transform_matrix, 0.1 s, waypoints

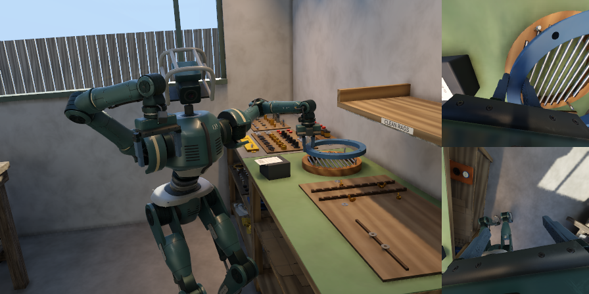R 383 -323 315, 0 0 -100, 0 -100 0, 110. L 201 549 98, 2 0 -100, 64 77 2, 28. Base. Camera 1286 -753 623, -78 56 -28, 60 80 -7
right matrix: 1.000 -0.001 0.000 0.383 -0.001 -1.000 0.000 -0.323 0.000 0.000 -1.000 0.315; gripper: 0.110
left matrix: -0.766 0.643 0.023 0.201 0.643 0.766 0.003 0.549 -0.016 0.017 -1.000 0.098; gripper: 0.028
base: 0.000 0.000 0.000

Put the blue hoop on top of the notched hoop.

right matrix: 1.000 -0.001 0.000 0.384 -0.001 -1.000 0.000 -0.323 0.000 0.000 -1.000 0.315
left matrix: -0.766 0.642 0.036 0.201 0.643 0.766 0.015 0.549 -0.018 0.034 -0.999 0.098; gripper: 0.000
